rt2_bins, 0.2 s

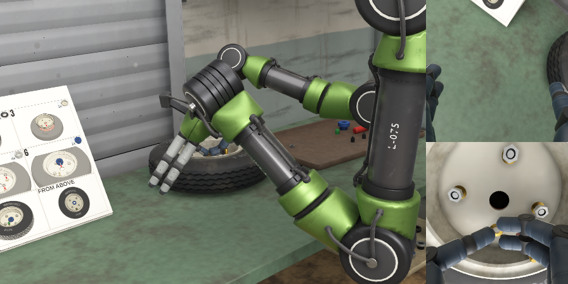R 693 50 62, -1 2 -100, -49 -87 -1, 2, tips 0 -11 129, 12 8 130, -12 9 130. L 500 298 152, 58 10 -81, 43 -88 20, 126, tips 0 75 146, 12 -74 146, -12 -74 146. Base. Camera -339 933 505, 72 -63 -29, -66 -75 -4

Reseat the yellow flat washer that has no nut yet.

0 125 130 135 145 128 163 254 128 128 128 128 128 128 128 128 128 128 128 128 128 128 128 0 128 128 128 128 128 128 128 128 128 128 128 128
